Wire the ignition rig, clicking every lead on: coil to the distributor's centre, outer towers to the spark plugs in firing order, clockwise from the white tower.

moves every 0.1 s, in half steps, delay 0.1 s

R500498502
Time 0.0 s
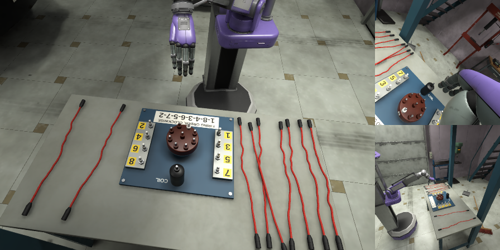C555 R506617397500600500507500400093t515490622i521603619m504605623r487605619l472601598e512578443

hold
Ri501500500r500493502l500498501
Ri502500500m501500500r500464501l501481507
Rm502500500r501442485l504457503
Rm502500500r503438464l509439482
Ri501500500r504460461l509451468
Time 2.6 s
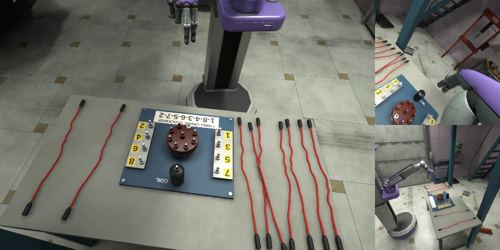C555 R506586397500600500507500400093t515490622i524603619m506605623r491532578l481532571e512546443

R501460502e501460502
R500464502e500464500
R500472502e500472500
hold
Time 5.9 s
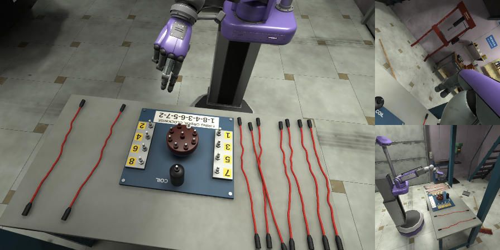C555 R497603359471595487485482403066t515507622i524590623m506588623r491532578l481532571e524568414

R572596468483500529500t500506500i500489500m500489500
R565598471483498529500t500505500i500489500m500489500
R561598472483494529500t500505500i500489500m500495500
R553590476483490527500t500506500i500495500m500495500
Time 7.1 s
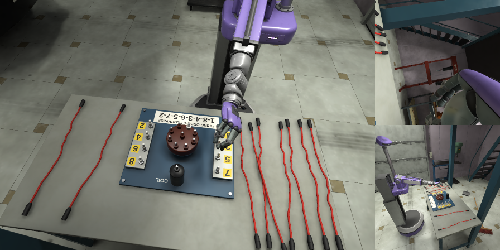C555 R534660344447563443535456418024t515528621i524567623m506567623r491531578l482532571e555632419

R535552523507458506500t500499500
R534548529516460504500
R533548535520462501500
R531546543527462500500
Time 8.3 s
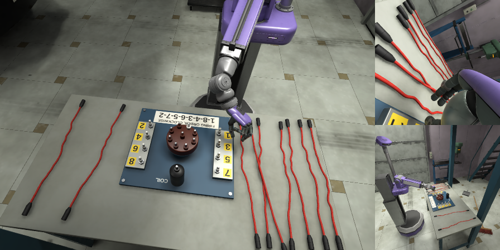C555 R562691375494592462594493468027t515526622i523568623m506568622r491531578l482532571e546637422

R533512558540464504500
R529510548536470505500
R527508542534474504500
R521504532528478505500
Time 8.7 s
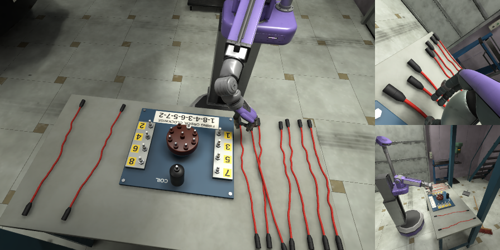C555 R568694388496599485599502489027t515526622i523568623m506568622r491531578l482532571e549636417

R515500524520484503500
R505498512510492500500
R501498502
hold
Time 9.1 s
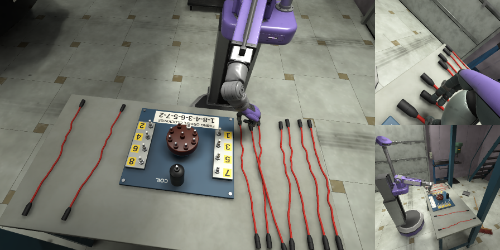C555 R571696394494600500600506501027t515526622i523568623m506568622r491531578l482532571e553636413

hold
hold
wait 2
R498496500
hold
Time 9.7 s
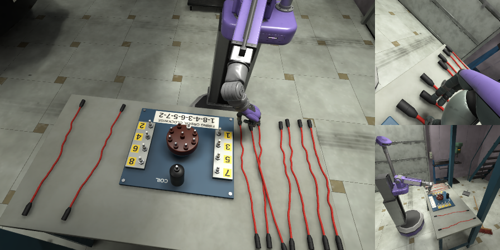C555 R571695394494600500600506501027t515526622i523568623m506568622r491531578l482532571e553636413

hold
hold
R491512520500504500500
R483526535500506500500
R486536532
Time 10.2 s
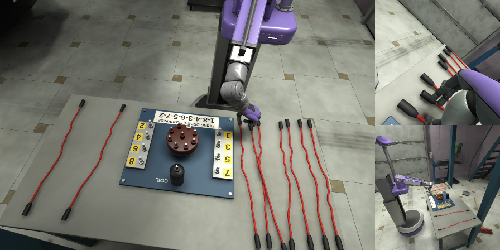C555 R571696395494600500600506500027t515526622i523568623m506568622r491531578l482532571e552637414

R491540518500502502500
R496532507
R499522504
hold
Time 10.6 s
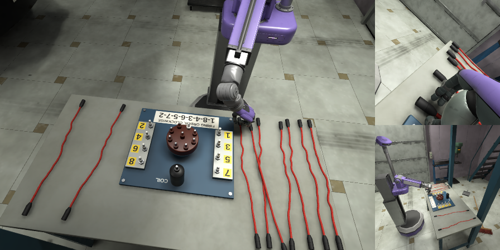C555 R569704400494600500600506498027t515526622i523568623m506568622r491531578l482532571e551643419

R500502502
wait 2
Rt500503500i500498500m500498500
Rt500504500i500497500m500496500
Rt500504500i500497500
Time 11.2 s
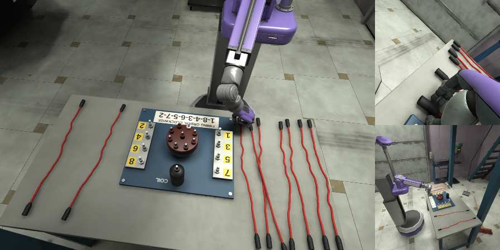C555 R569705400493600500600507498024t515528622i523568623m506567622r491531578l482532571e551644419

Rt500504500i500497500m500496500
Rt500504500i500497500m500496500
Rt500504500i500497500m500496500
Rt500504500i500496500m500496500
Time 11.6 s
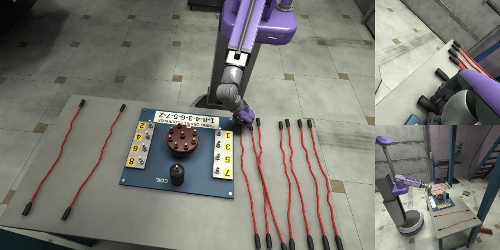C555 R569705400493600500600507498015t515533622i523564623m506562622r491531578l482532571e551644419

Rt500499500m500496500
Rt500500499i500501500m501500500
Rt501514495i499495499m500495498r500500498l501500498
Rt503528487i498488496m499489494r500499496l501499496
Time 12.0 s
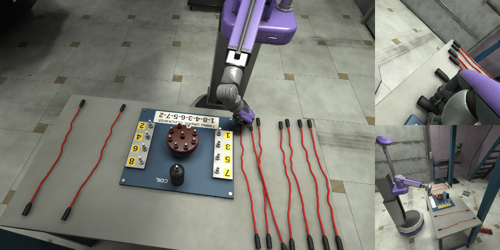C555 R569705400493600500600507498012t515534622i524562623m506560623r491531578l482532570e551644419

Rt505535481i497481494m499483491l502499496
Rt505532482m499483491r500499496l502499496
Rt505530484i498483495m498484492r500499496l502500496
Rt504531483i498482494m496483492r500499496l501499496
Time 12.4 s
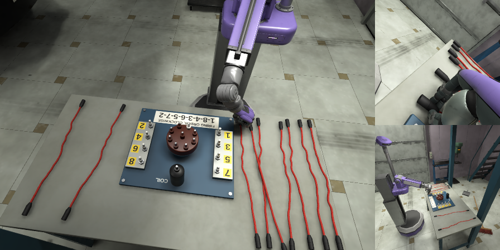C555 R569705400493600500600507498008t515537621i523562623m507559622r492530574l483531565e551644419

Rt503526488i498485496m498486494r500499496l501499496
Rt504527486i497484495m501486493r500499496l501499496
Rt504531483i496482494m502485492r500499496
Rt505534481i497480493m501483491r500499496l500500498
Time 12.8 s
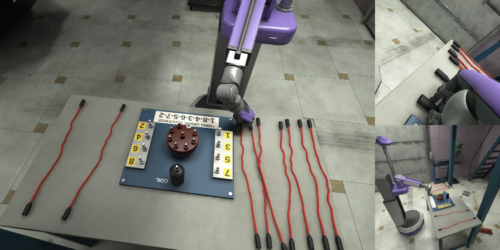C555 R569705400493600500600507498007t515537621i524561623m504558622r492529570l484530560e551644419

Ri497480493r500499496l500501498
Rr500500496
Rm501483491l500501499
R498498501
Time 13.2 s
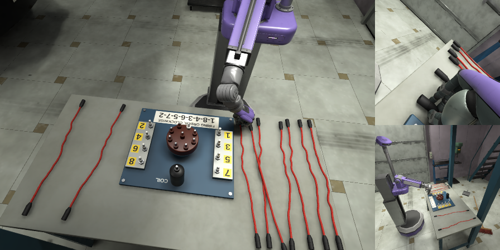C555 R569705400493600500600507498007t516537621i524561623m504557622r492528566l483531557e551644419

R498480501r500500497
R498456501499500498500t504532483i497482494m502485493l501500500
R489434501493496494500t503525488i497486496m503489495
R478420499486492490500
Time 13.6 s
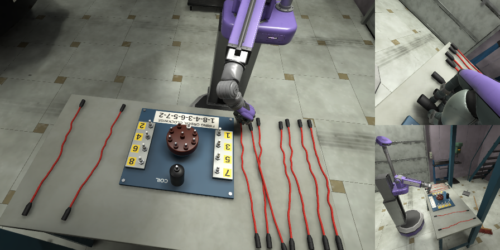C555 R568699400495600499600505498006t516538621i524561623m504557622r492528565l483531557e551641419

R461414490475490485500t502516492i498489496m500492496
R450412484466486481500t502516492i498488496m499492497r499501499
R444412478460486480500t499492505i501499500m501504504r499503514l499502514
R441414473455488483500t499494505i500496499m502502503
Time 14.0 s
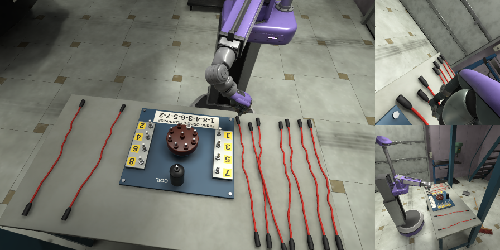C555 R559678396509597476599493509000t516549618i523555621m505550621r492529567l483531559e538626424

R441426473455494489500t500494503i500499500m502503502
R461456482470498495500t501511495i498491497m500495497r500501500l500500502
Rt502521489i497487495m499490494r500499496l501499496
Rt500512495i498491497m499494497l502499496
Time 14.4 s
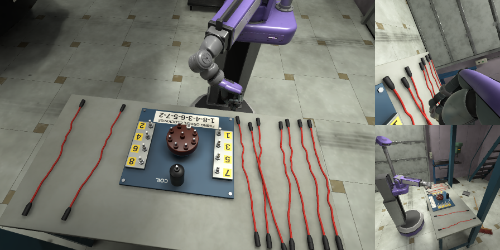C555 R552668391515589456599489514000t517548619i524555621m506551621r491531576l482532568e529621427

Rt499501500i499496499m499500500r500499496l502500496
R501502502502500500500t499497500i499499499m499503501l501500498
R510512502507500504500t498491501i500504501m500508502r500500499l501500501
R519524505513500505500t498483502i501511502m501515502r500501503l500500503
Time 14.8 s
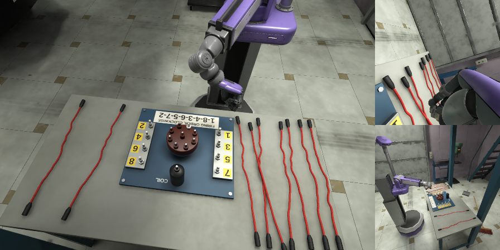C555 R552669391514590458599490513000t516545620i524555621m505553622r492530573l484531564e530621426

R527536507518498509500t498480502i501513502m501516501
R533544508522498512500t500486501i500511501r500501503
R537550509526500513500i499505500l499500502
R541556510528500513500t501498500l499500502
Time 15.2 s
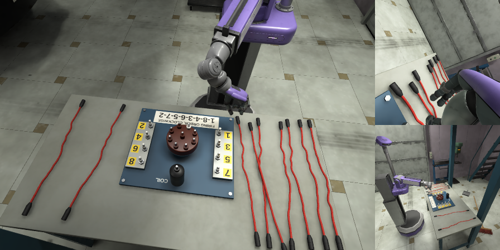C555 R558677393508595471599495513026t514527622i525568623m506568623r492531577l483531567e536624423

R539554510528498513500l499501504
R535548509526498513500
R531542508522500512500l500501502
R527536507518500509500
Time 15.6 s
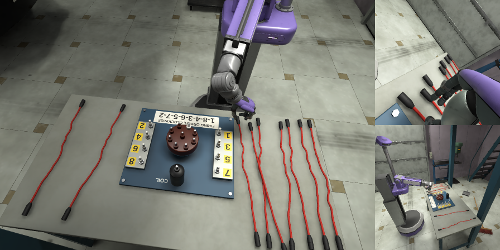C555 R566689395499599490599503513028t515526622i524569623m506569623r492531578l482532570e546631417

R521530507513500507500
R513520505509500504500
R505508503
hold
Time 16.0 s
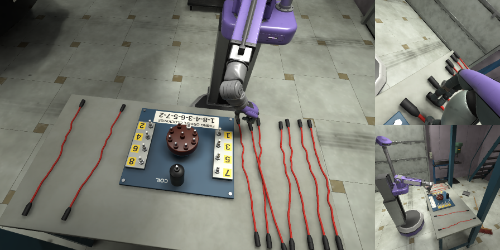C555 R569695397494600499599506514028t515526622i524569623m506569623r492531578l482532570e552636413

hold
R493516513500510500500
R488534524500518500500
R490538524500514500500
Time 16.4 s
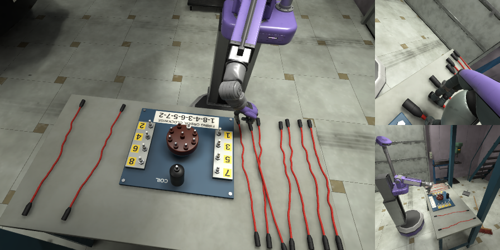C555 R569697399494600500599506509028t515526622i524569623m506569623r492531578l482532570e551637414

R496532516
R506520508
R514508503
R518500502
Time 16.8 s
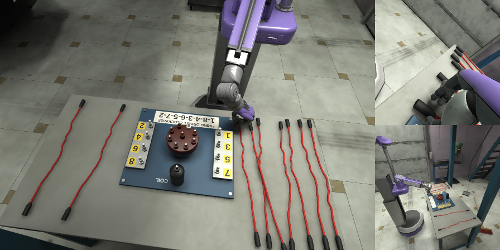C555 R569703401494600500600506505028t515526622i524569623m506569623r492531578l482532570e552643419

R518498502
hold
hold
R492500500t500501500
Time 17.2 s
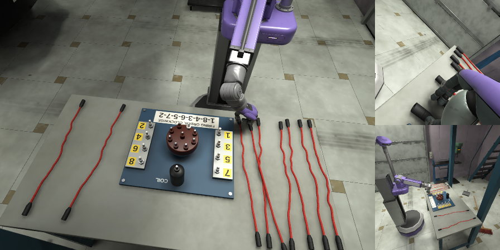C555 R572703402494600500600506505028t515526622i524569623m506569623r492531578l482532570e554642419

R485502501
R487508501
R494512500
R498512501
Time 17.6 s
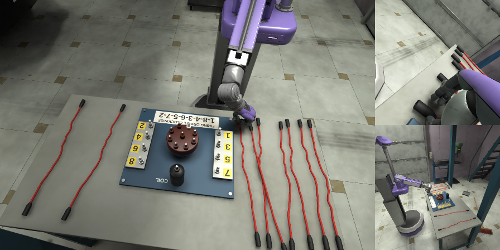C555 R570704401494600500600506505027t515527622i524569623m506569623r492531578l482532570e552643419

R500510502
R500508500
hold
hold
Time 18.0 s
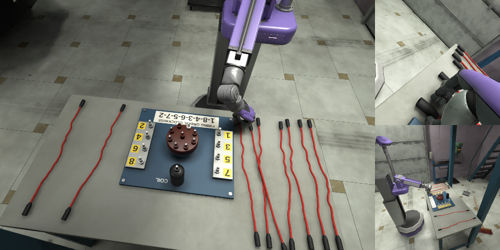C555 R570706401494600500600506505027t515526622i524568623m506568622r492531578l482532570e552645418

Ri499500500
Ri500496500m500498501
Ri500495500m500497501
Ri500494500m500497501
Ri500494499m500496500
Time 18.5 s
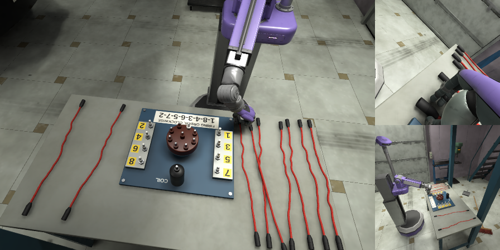C555 R570706401495600500600505505025t515526622i524565623m506567623r492531578l482532570e552645418

Ri500494499m500495500
hold
Ri500498500m500496500
Ri500497499m500496500
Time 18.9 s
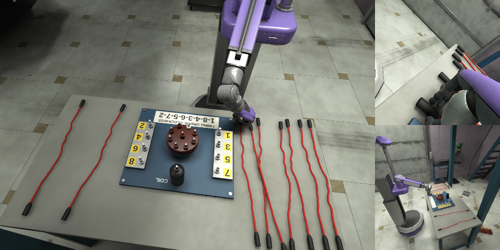C555 R570706401495600500600505505020t515526622i524559622m506563622r492531578l482532570e552645419

Ri500495499
Rm500497501
R498504501i500502501m500497501
Rm500497501
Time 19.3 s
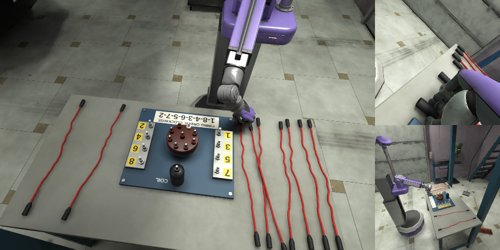C555 R570706401495600500600505505017t515526622i524555621m506560622r492531578l482532570e552645419

Rm500496501
Rm500496500
Rm500496500
Rt500503500i499499500m500499500
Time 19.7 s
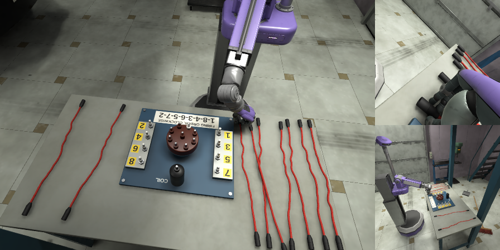C555 R570706402494600500600506505015t515526622i524558622m506555622r492531578l482532570e552645419

Rt502517496i498492498m500495498r500499498l501500499
Rt503530488i497485495m499489494r500499496l501499497
Rt505537482i497482493m499484490l502499496
Rt505535482r500499496l502499496
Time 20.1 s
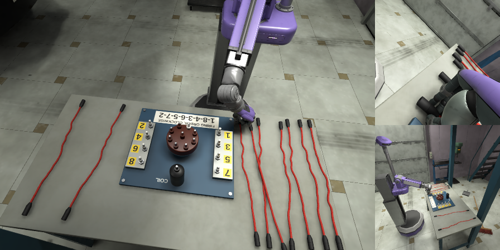C555 R570706402494600500600506505009t515530622i524556621m506553622r492531576l482531568e552645419

Rt505537481i495481492m499482491r500499496l502500496
Rt506539480i492482492m499480490r500499496l501499496
Rr500499496l501499496
Rt506540480i495480491r500499496l500499496
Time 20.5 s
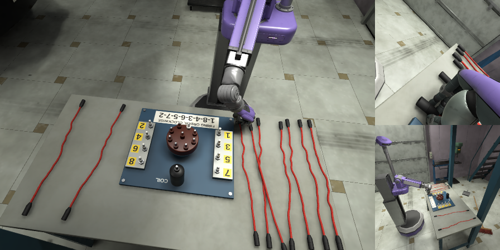C555 R570706402494600500600506505008t515530622i523555621m506551622r492530572l484530563e552645419

Rr500499496
Rr500499496
Rt505541479i494480491m498481490r500499496l501501498
hold
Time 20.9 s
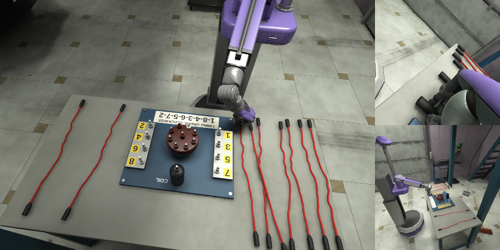C555 R570706401494600500600506505008t516529623i525554621m506550622r492528567l483530559e552645419

R498492501
R498472501t505543478i493480491m498480489r500500497l500501499
R492448500497498497500t504540481i494482492m498482490
R484428500490496491500t503535486i495485494m498485492
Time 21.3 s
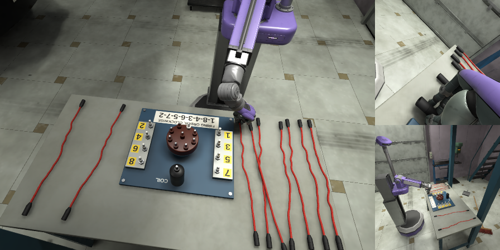C555 R570702402494600499600506505008t515528623i525552620m506549623r492528565l484531557e552643419

R472420495479492485500t504538484i495485493m498484491r499501498
R460420488470488478500t504541481i495483492m497482490
R450422479463486476500t505544478i496480491m497481489
R446422476458488479500t504545476i496479490m497480488
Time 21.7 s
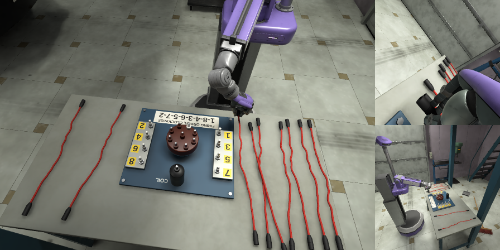C555 R562683398510597479599493514007t517528624i523553621m507549624r492529564l483531556e540629423

R445424474455492483500i494480490
R441428471452496486500t505546476
R430438466451500492500
R419448461450504494500
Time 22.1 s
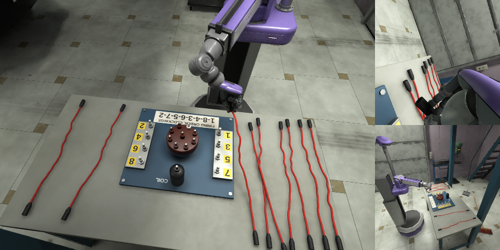C555 R550668391520584449597489520007t516528624i525551620m506548624r492529564l483531556e526623428

R407462458451508496500
R401478461457510500500
R396490464461512501500
R393500465465512500500
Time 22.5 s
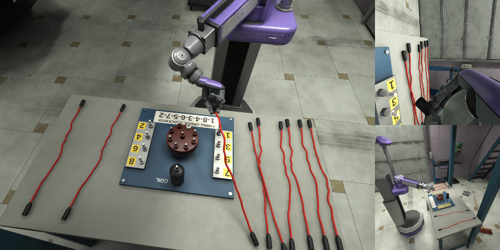C555 R529662381518563424598493517007t516528624i525551620m506548624r492529564l483531556e509625430

R393508467467512502500
R394514470467512502500
R394518470468512502500
R396522472470512503500
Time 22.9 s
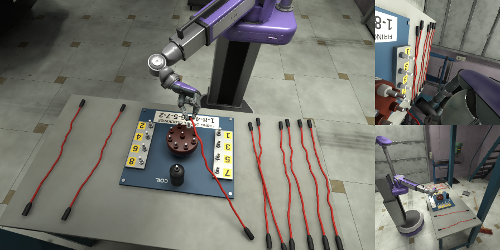C555 R509663374512545411599496512007t516528624i525551620m506548624r492529564l483531556e495631430

R398526472470512503500
R400528473471512501500t505547475m497480487
R401530473471512501500
R405532476470512503500
